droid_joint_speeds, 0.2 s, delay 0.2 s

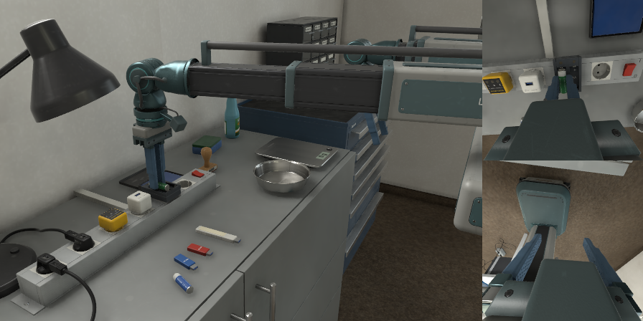R joints 0 4 6 0 -111 0, 377 -170 903, -35 -1 -94, 1 -100 1, 80. L joints 14 139 171 0 -90 -14, 741 341 888, 0 0 -100, 0 -100 0, 13. Torso joints 637. Camera 144 954 1294, 48 -78 -39, -85 -52 -1

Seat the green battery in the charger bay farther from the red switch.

[-0.01, -0.001, -0.001, 0.00, 0.00, 0.01, 0.00, 0.00, 0.000, 0.000, 0.00, 0.00, 0.00, 0.65, 0.001]
